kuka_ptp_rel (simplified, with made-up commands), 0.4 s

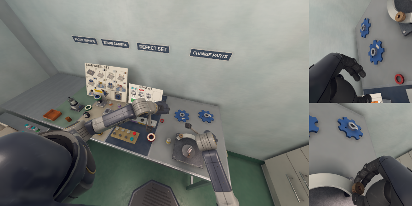R joints 48 11 -74 106 -22 -89 56, 447 -170 949, 1 0 -100, 85 -53 1, 16, tips 14 31 124, 24 63 125, 6 63 125, -10 41 57, -21 40 52. L joints 54 53 -89 111 32 -60 -19, 512 117 1053, 51 25 -82, -44 90 0, 35, tips 15 -22 125, 24 -72 125, 7 -72 125, -10 -40 66, -21 -39 60. Torso joints 714. Base. Camera 108 25 1575, 65 21 -73, 31 -95 0

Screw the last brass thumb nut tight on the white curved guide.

R: PTP_REL {A1 -8.64, A2 4.10, A3 3.84, A4 -3.06, A5 -0.38, A6 -7.74, A7 13.00}
R: GRIP(1.4)
R: SET_ring({ring_x 0.5, ring_y 2.2, ring_z -1.1})
L: PTP_REL {A1 0.02, A2 -0.03, A3 -0.03, A4 0.18, A5 -0.13, A6 -0.12, A7 0.10}
